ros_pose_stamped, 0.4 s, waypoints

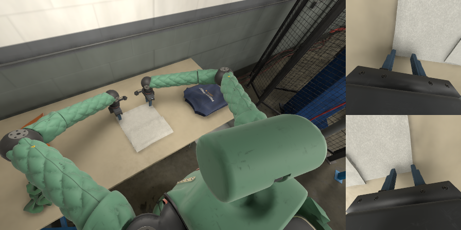R 822 -154 843, -2 0 -100, 100 0 -2, 40. L 820 95 843, -3 0 -100, -100 0 3, 41. Base. Camera 113 201 1828, 43 -38 -82, -56 -83 9
right_pose: {position: {x: 0.8217, y: -0.1539, z: 0.8430}, orientation: {x: -0.707, y: -0.708, z: 0.005, w: 0.008}}
right_gripper: {position: 0.0399}
left_pose: {position: {x: 0.8201, y: 0.0954, z: 0.8431}, orientation: {x: 0.706, y: -0.709, z: -0.010, w: 0.009}}
left_gripper: {position: 0.0406}
base: {forward: 0.0000, left: 0.0000, turn_left: 0.000}

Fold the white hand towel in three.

right_pose: {position: {x: 0.8229, y: -0.1535, z: 0.8169}, orientation: {x: -0.707, y: -0.707, z: -0.001, w: 0.003}}
left_pose: {position: {x: 0.8223, y: 0.0952, z: 0.8178}, orientation: {x: 0.705, y: -0.709, z: -0.001, w: 0.002}}
